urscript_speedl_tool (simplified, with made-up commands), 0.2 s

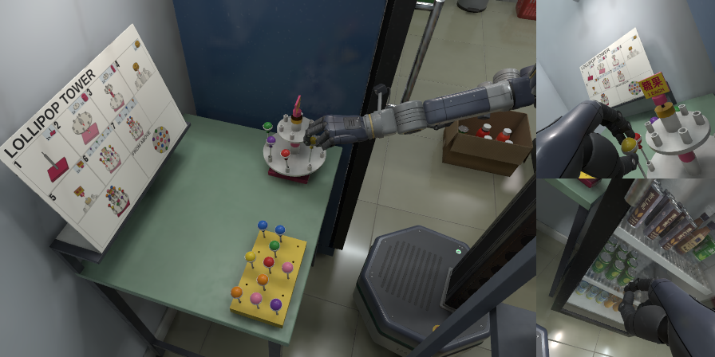R 540 842 878, 1 100 0, -87 1 49, 0, tips 33 78 95, 29 110 122, 6 40 64, -10 37 59, -22 38 55. L 110 687 680, -58 80 14, 81 56 16, 17, tips 15 -30 124, 24 -62 125, 7 -62 125, -10 -43 56, -22 -42 51. Base. Camera 1652, -1 78 63, 100 1 0

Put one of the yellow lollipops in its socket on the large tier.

right: speedl(in_tool([0.000, 0.000, 0.000, 0.00, 0.00, 0.00]), a=5)
right: rq_move(255)
right: set_thumb([0.000, 0.000, 0.000])
right: set_index([0.000, 0.000, 0.000])
right: set_middle([0.000, 0.000, 0.000])
right: set_ring([0.000, 0.000, 0.000])
right: set_little([0.000, 0.000, 0.000])
left: speedl(in_tool([-0.003, -0.001, 0.000, 0.00, 0.00, 0.00]), a=5)
left: rq_move(251)
left: set_thumb([0.005, -0.003, -0.002])
left: set_index([0.000, 0.000, 0.000])
left: set_middle([-0.003, -0.001, 0.005])
left: set_ring([0.000, 0.000, 0.000])
left: set_little([0.000, 0.000, 0.000])
set_base([0.000, 0.000, 0.00])
